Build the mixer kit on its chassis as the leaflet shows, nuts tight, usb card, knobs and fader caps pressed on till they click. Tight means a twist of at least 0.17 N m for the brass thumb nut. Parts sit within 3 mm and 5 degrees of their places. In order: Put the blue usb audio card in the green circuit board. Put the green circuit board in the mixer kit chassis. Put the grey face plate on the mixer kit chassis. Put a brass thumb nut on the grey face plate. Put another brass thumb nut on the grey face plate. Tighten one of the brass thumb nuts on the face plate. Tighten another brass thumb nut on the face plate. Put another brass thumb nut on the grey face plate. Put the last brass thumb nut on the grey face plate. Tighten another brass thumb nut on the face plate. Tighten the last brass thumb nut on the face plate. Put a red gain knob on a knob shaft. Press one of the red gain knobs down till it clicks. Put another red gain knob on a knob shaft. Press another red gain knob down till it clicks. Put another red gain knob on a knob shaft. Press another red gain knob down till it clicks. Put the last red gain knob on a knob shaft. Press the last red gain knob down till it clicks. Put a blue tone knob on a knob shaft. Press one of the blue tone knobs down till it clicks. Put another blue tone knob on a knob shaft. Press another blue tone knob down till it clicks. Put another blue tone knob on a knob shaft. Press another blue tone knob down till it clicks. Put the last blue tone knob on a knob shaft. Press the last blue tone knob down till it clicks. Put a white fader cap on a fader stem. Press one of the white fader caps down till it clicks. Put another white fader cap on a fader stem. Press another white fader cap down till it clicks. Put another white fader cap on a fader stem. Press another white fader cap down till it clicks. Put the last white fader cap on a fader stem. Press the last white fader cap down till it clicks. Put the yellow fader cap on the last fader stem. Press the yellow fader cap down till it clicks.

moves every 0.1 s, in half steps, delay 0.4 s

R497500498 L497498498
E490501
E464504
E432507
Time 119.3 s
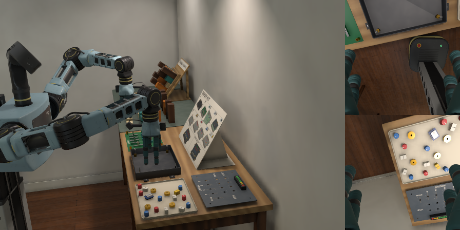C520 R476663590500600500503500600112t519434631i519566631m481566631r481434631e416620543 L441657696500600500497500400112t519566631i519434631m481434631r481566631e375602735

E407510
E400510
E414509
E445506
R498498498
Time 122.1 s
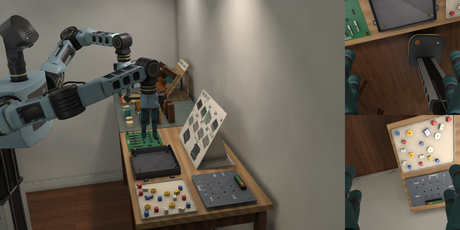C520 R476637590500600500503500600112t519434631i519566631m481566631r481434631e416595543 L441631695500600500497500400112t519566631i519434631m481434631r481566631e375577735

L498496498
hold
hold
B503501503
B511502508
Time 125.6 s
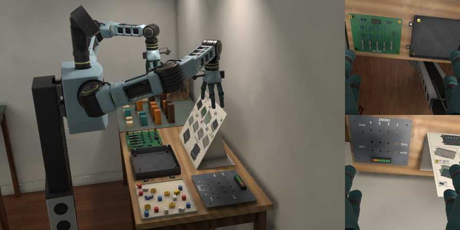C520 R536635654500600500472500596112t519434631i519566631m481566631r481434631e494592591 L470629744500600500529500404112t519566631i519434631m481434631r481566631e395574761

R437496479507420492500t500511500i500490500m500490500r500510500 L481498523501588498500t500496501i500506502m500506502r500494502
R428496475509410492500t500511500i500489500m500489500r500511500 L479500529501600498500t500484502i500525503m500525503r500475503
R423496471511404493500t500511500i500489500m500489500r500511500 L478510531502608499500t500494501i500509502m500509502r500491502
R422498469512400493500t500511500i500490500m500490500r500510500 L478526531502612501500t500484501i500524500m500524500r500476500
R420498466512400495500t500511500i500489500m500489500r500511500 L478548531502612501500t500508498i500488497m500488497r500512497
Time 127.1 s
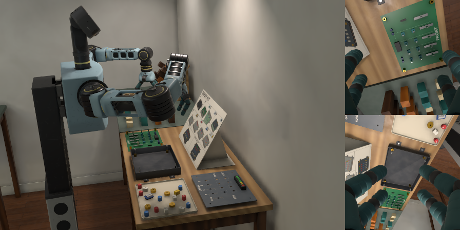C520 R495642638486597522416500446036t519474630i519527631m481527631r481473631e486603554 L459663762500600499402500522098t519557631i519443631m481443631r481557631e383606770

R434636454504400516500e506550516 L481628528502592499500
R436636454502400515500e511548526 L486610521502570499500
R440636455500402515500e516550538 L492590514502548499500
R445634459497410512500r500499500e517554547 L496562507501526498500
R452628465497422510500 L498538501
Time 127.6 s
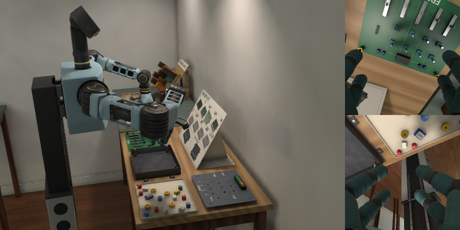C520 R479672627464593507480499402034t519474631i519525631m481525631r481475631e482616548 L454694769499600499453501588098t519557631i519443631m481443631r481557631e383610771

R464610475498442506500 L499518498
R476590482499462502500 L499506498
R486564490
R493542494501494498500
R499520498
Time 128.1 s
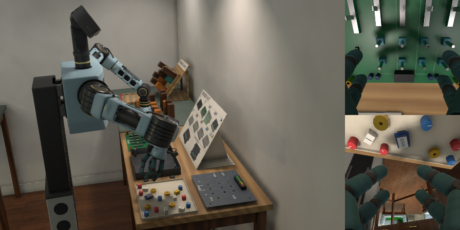C520 R467703618458588477548500413035t519474631i519525631m481525631r481474631e486628557 L453711772499600499481500598098t519557631i519443631m481443631r481557631e396604771

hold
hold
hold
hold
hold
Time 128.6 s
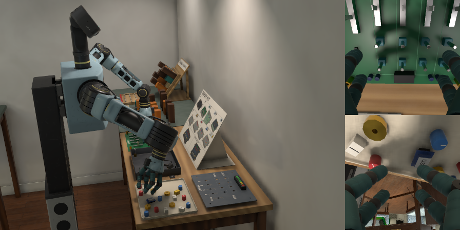C520 R464715616461587472559500419035t519474631i519525631m481525631r481474631e486635562 L453712772500600500480500598098t519557631i519443631m481443631r481557631e397604771

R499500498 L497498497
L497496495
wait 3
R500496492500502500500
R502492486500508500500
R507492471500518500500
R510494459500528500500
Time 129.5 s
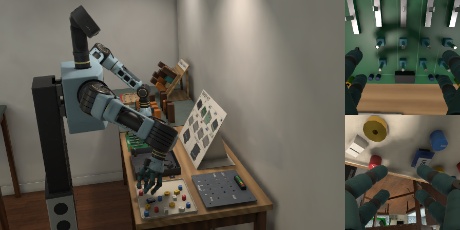C520 R464715616461588472558500419035t519474631i519525631m481525631r481474631e486635562 L453712771500600500480500598098t519557631i519443631m481443631r481557631e397604771

R509500463500524500500
R505506474500516500500
R501508488500508500500
hold
hold
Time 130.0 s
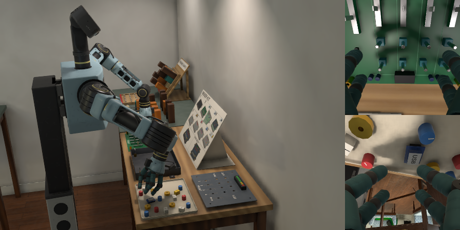C520 R466713612459588476550500414035t519474631i519525631m481525631r481474631e483633556 L453712771500600499480500598098t519557631i519443631m481443631r481557631e397604771

hold
hold
R497504497 L499502498
R497510495 L498510499
R495518494 L498520499e532494497
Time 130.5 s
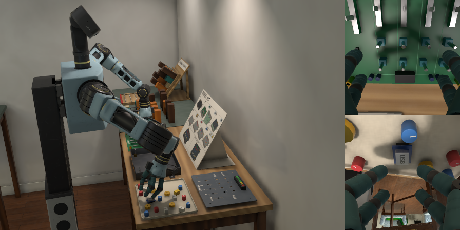C520 R466714609457588479543500410035t519474631i519525631m481525631r481474631e481632552 L453712771500600500480500598098t519557631i519443631m481443631r481557631e397604771

R495522496 L498528499e541492495
R497522497 L500536500e550498494
R499520498 L499540498e555498491
R499514498 L497540495e573492484
R498508499t500505500i500494500m500494500r500506500 L497532495e582480476
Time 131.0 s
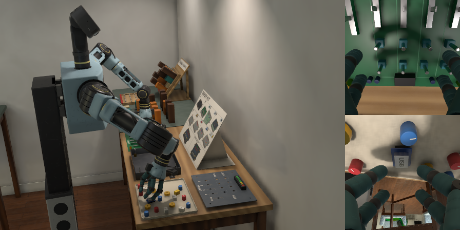C520 R466717608457588479543500410035t519474631i519525631m481525631r481474631e481633553 L453714771500600500480500598098t519557631i519443631m481443631r481557631e399604771

R498504499t500511500i500489500m500489500r500512500 L497522497e586476469
Rt500509500i500492500m500492500r500509500 L500510500t500495500i500505500m500505500r500495500e577474466
Rt500508498i500487496m500487496r500513496 L499502504502500499500
Rt500508496i500485494m500485494r500514494 L499498504t500495500i500505500m500505500r500495500
Rt500505499i500491498m500493498r500506498 Lt500495500i500505500m500505500r500495500
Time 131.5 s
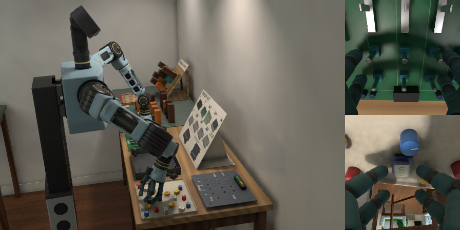C520 R466720608457588479543500410030t519477631i519523631m481523631r481476631e481634554 L453723771499600499480501598098t519557631i519443631m481443631r481557631e413602768

Rt500504499i500493498r500502500 Lt500495500i500505500m500505500r500495500
Rt500505499i500492498m500500501r500500501 Lt500494501i500509501m500509501r500491501
Rt500507498i500490496m500497499r500503499 Lt500479500i500532499m500532499r500469499
Ri500488496m500495498r500505498 Lt500465496i500552490m500552490r500449490
Rt500508497i500487495m500494498r500505498 Lt500463494i500554487m500554487r500447487
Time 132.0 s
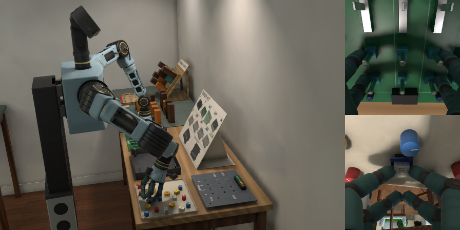C520 R466720608457588479543500410014t519484630i519515630m481507627r481492627e481635554 L453724772500600500480500598086t519551631i519448631m481448631r481552631e423598764

Rt500509497i500485495m500494498r500506498 Lt500466496i500551489m500551489r500450489
Rt500510497i500484494m500493497r500507497 Lt500470497i500547492m500546492r500455492
Rt500511496i500483493m500492496r500508496 Lt500474498i500541494m500541494r500461494
Rt500512496i500481492m500491496r500509496 Lt500477499i500537496m500537496r500464496
Rt500513495i500480491m500490495r500511495 Lt500478499i500535497m500535497r500467497
R499498498500498500500t500514495i500479490m500489494r500512494 L499498496t500479500i500533498m500533498r500469498
R499486498500496500500t500514494i500478489m500487493r500513493 L499490496t500480500m500532498
R500468500500488500500t500515494i500476489m500486493r500514493 L500478494i500532498r500470498
R506438508500470500500t500510496i500484493m500493497r500506497 L503454484t500478499i500536497m500535497r500467497
R511416514500448500500t500507498i500488496m500498499r500502499 L506436466t500476499i500537496m500537496r500465496e480452496
R518414522500420500500t500508497i500487495m500496498r500504498 L511428441e476450495
R523428530500400500500t500509497i500485494m500494497r500506497e547474574 L517432420499500502500e478460496
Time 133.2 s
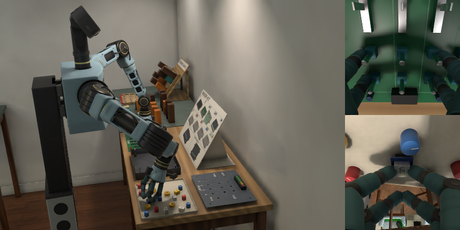C520 R466720608457588478544500410012t518486630i519514630m481505628r481494627e481634554 L453724771500600500480500598083t519549631i519450631m481450631r481549631e423598764

R527454535498388499500t500510497i500483493m500492497r500508497e546480591 L523450400e493478494
R529476538498382499500t500511496i500481492m500491496r500509496 L527470387e507500496
R530492538498382499500t500512495i500480491m500490495r500510495 L529486379t500477500i500536497m500536497r500466497e522516496
R530498540500382500500i500482492m500491496r500509496 L528494377e533528495
R527500541500382500500t500510496i500484493m500493496r500507497 L528496377e546528486
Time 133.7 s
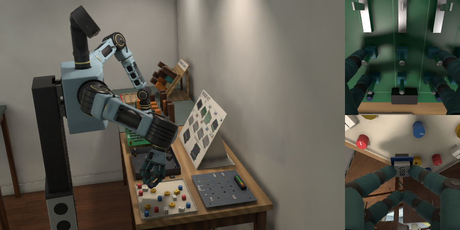C520 R469704612471588462580500440013t518485630i519514631m481506628r481493628e487629561 L455711762500600500480500598082t519549631i519450631m481450631r481549631e419588763

R527498543500382500500t500509497i500485494m500494497r500506497 L526496376t500475498i500539495m500539495r500463495e557524475
R529498544500382500500m500495497 L526498376t500473498i500543494m500543494r500459494e561528470
R528498546500382500500i500486494r500505498 L527498381t500472497i500544493m500544493r500458493e569518456
R526500547500382500500t500508497m500496498 L518496409t500473498i500543494m500543494r500459494e556508458
R522498544500390500500r500504498 L509496448i500541494m500541494r500460494e533500472
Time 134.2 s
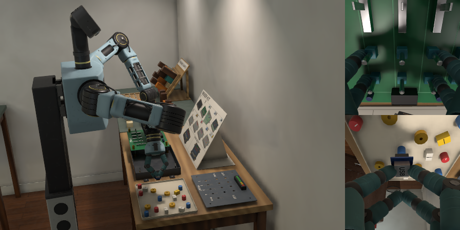C520 R478701621514588454596500529012t518485630i519514631m481505628r481494628e494625579 L462707736499600501480499598082t519549631i519450631m481450631r481549632e425590761

R512498531500424500500 Lt500475498i500540495m500540495r500462495
Lt500476499i500539496m500539496r500463496
Li500538496m500538496r500464496
R498500499502500501500t500506499i500490497m500499500r500501500 Lt500477499i500537496m500537496r500465496
Rt500503499i500494498m500502501r500497501 Li500538496
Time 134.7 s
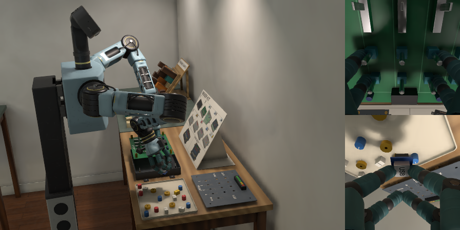C520 R485701633545588483534501594013t518485631i519514631m481506628r481494628e496617585 L467707714499600501480499598082t519548631i519450631m481450631r481549631e438592752

L499498498499500502500
R499498498m500502501
Ri500495498m500502501r500498501
Rt500504499i500493498m500501500r500500501
Rr500501500
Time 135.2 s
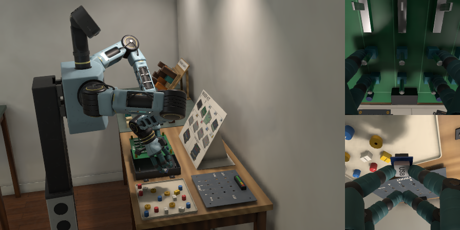C520 R486701635547588491519500598013t518485631i519514631m481507629r481493628e496615584 L467707714500600500480500598082t519548631i519450631m481450631r481549631e438592752

Ri500492497m500499499
Ri500493497 L498498499
hold
Ri500494498m500501501r500499500
hold
hold
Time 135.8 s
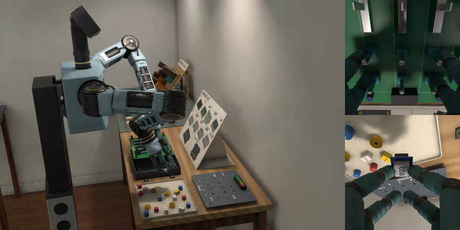C520 R486701635547588491519500598014t518484631i519514631m481508629r481491629e496615584 L467707714499600500480500598082t519549631i519450631m481450631r481549631e438593752

R498500499 L496498501
R497500503 L495498503 B500499499
R496500507500498500500 L492498506500498500500 B500498497
R497498510 L491498508 B500497496
R496498513501496498500 L488498511 B501496495
R494500519 L487498517500498500500 B501495494
R493500523500496500500 L484498520500496500500 B500494492
